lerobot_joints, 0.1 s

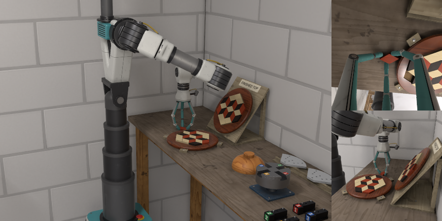R joints 63 23 -91 103 -118 84 13, 367 25 815, 0 0 -100, -38 -93 0, 31, tips 0 -21 198, 21 10 199, -20 10 199. Torso joints 440. Base. Camera -618 -1912 1596, 40 87 -30, 91 -42 0
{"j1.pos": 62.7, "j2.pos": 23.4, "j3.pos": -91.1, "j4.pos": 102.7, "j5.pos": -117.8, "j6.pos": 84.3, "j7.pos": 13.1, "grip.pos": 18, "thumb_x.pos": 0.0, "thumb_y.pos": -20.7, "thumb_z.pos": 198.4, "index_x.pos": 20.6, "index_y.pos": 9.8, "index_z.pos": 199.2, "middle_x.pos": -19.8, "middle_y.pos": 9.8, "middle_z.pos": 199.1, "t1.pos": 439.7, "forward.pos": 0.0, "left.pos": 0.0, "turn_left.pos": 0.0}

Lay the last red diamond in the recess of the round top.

{"j1.pos": 62.7, "j2.pos": 23.4, "j3.pos": -91.1, "j4.pos": 102.7, "j5.pos": -117.8, "j6.pos": 84.3, "j7.pos": 13.1, "grip.pos": 17, "thumb_x.pos": 0.0, "thumb_y.pos": -22.6, "thumb_z.pos": 199.4, "index_x.pos": 19.6, "index_y.pos": 11.8, "index_z.pos": 199.2, "middle_x.pos": -19.8, "middle_y.pos": 11.8, "middle_z.pos": 199.1, "t1.pos": 439.7, "forward.pos": -0.1, "left.pos": 0.1, "turn_left.pos": 0.0}
